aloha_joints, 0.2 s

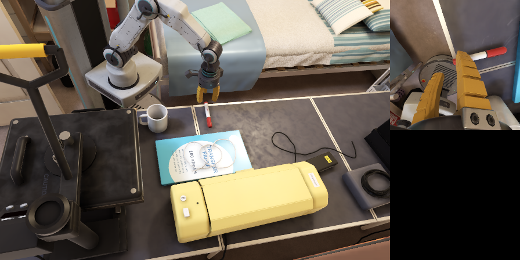R joints -11 26 97 54 -31, 485 87 52, 5 1 -100, 67 -74 3, 51. Torso joints 227. Camera 782 -585 886, -24 50 -83, 82 56 10
[-0.200, 0.457, 1.693, 0.937, -0.536, 0.51, 0.227]

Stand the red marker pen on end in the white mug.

[-0.200, 0.461, 1.691, 0.935, -0.535, 0.49, 0.227]
